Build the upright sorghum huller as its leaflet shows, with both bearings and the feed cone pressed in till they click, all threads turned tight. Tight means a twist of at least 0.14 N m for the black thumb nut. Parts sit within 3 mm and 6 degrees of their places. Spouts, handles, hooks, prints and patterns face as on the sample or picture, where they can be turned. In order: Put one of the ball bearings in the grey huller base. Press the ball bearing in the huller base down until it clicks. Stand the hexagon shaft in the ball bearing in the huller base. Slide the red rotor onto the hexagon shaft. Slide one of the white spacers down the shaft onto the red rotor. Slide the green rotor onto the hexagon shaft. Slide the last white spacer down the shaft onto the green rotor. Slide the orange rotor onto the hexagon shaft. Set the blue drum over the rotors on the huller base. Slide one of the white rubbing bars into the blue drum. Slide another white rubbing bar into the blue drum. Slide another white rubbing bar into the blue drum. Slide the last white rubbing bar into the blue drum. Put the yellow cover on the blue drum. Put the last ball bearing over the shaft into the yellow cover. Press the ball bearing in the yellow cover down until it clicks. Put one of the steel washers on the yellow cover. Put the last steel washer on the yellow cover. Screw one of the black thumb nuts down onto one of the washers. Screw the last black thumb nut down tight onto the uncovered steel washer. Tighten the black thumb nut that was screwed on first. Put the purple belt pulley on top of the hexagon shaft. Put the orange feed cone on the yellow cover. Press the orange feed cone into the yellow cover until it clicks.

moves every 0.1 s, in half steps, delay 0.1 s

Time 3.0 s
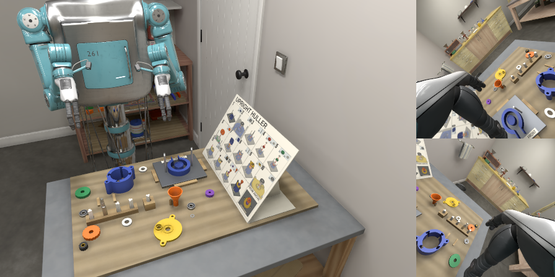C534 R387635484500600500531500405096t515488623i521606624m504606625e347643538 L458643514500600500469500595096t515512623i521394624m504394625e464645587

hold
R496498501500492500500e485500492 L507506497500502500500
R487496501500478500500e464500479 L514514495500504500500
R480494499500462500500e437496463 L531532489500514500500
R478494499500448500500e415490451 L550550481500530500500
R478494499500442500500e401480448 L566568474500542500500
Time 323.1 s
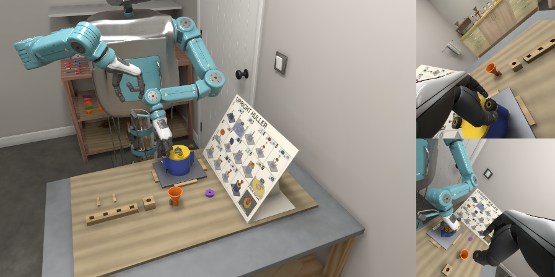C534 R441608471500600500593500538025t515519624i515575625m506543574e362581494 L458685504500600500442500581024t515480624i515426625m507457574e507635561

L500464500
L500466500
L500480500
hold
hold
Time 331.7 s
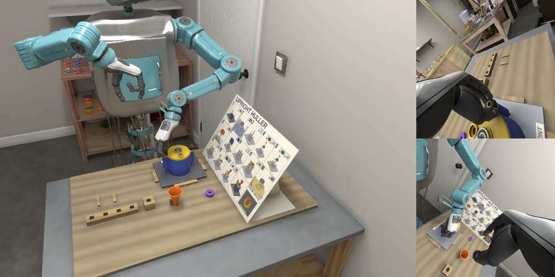C534 R441608471500600500593500538025t515519624i515575625m506543574e362581494 L458686504500600500536500593023t520475624i525438625m508438625e526621567

Lt498505500i500492500m500491500
Lt497511500i499488500m499486500
Lt497510500i499486500m498486500
Lt497505500
hold
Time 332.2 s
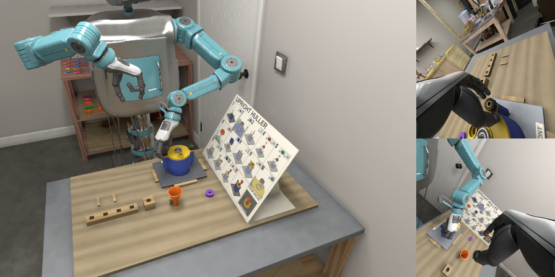C534 R441608471500600500593500538025t515519624i515575625m506543574e362581494 L458686504500600500536500593047t517485624i524424625m507423625e526621567

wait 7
L500498500
L500488500
L504476501
L513466505500492500500
L524464512500480500500
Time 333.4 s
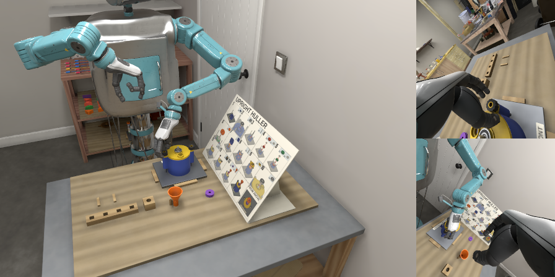C534 R441608471500600500593500538025t515519624i515575625m506543574e362581494 L458683504500600500536500593050t515485624i524421625m507421625e526619567

L537474517500464500500
L545490519500452500500
L549500520500444500500e510512521
L549502520500444500500
L548504522500444500500
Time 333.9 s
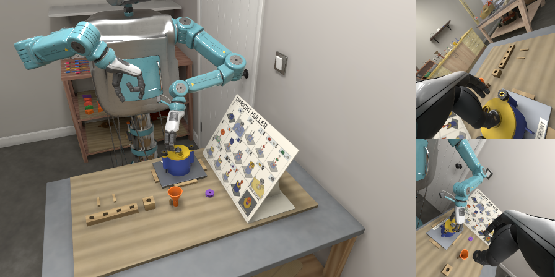C534 R441608471500600500593500538025t515519624i515575625m506543574e362581494 L468678508500600500503500600050t515485624i524421625m507421625e530620572

L550506522500444500500
L550508522502444499500
L547508519502448499500
L539506517500464500500e504504509
L532504514500480500500
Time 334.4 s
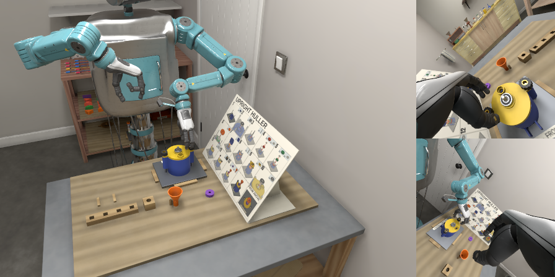C534 R441608471500600500593500538025t515519624i515575625m506543574e362581494 L481680513500600500455500589050t515485624i524421625m507421625e531625576

L521502509
L509502504
hold
hold
hold
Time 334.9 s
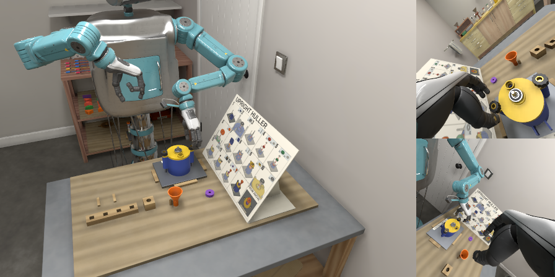C534 R441608471500600500593500538025t515519624i515575625m506543574e362581494 L485680515500600500447500585050t515485624i524421625m507421625e532624579

hold
L500500500
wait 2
L500510498t500496500i500503500m500503500
L502522499t500494500i500505500m500505500
L500528498i500505500m500505500
L500526498t500499500i500502500m500502500
L500516500t500491499i500504499m500504499
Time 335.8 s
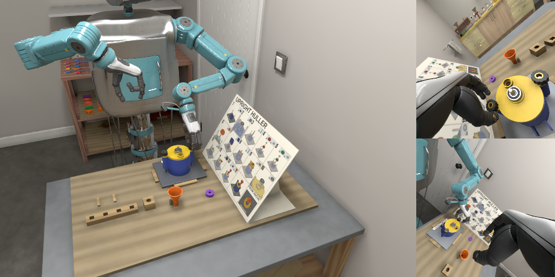C534 R441608471500600500593500538025t515519624i515575625m506543574e362581494 L485685515500600500447500585040t515480624i524426625m507425625e532626579

Lt500499500i500502500m500502500
Lt500494499i500504499m500504499
Lt501486497i499508499m499508498
Lt500502500i500500501m500500501
Li500497501
